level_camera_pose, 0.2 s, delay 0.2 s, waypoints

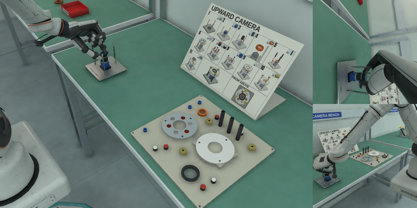R -236 643 1017, 63 77 -12, 26 -6 96, 12, tips 21 43 175, 22 91 178, 9 62 93, -14 58 83, -30 58 75. Camera 720, 0 68 73, 100 0 0
R441661504563577488526494596012t500500500i500500500m500500500r500500500l500500500

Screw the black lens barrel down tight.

R441661505547577456573495568000t502509498i502488496m500501496r500502497l500501497
